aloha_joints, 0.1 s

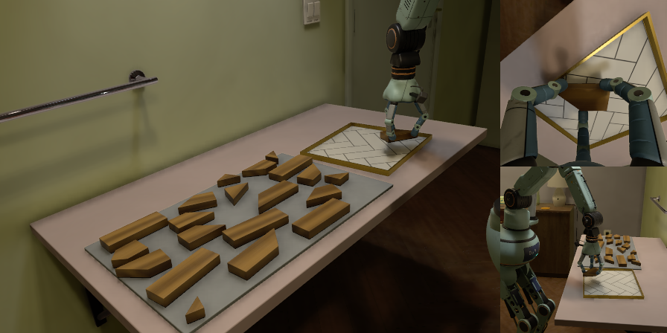R joints 11 39 100 4 33 -64, 479 -100 69, -1 1 -100, 64 77 0, 58, tips 0 -36 146, 31 18 147, -34 19 147. Torso joints 268. Base. Camera -378 674 478, 86 -32 -40, -39 -92 -9
[0.197, 0.677, 1.751, 0.063, 0.582, -1.121, 0.41, 0.000, -0.036, 0.146, 0.031, 0.018, 0.147, -0.034, 0.019, 0.147, 0.268, 0.000, 0.000, 0.000]

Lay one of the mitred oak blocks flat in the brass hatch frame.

[0.270, 0.753, 1.587, 0.060, 0.667, -1.101, 0.30, 0.000, -0.031, 0.145, 0.024, 0.013, 0.145, -0.024, 0.014, 0.144, 0.268, 0.000, 0.000, 0.000]
